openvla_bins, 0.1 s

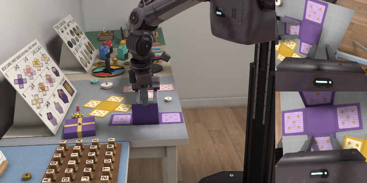R 36 63 1327, 3 99 -17, -100 4 7, 55. L 23 27 1162, 9 87 49, 17 47 -86, 30. Base. Camera 568, -6 -93 -37

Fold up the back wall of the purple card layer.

128 128 128 128 128 128 127 128 133 134 127 139 136 0 128 128 128
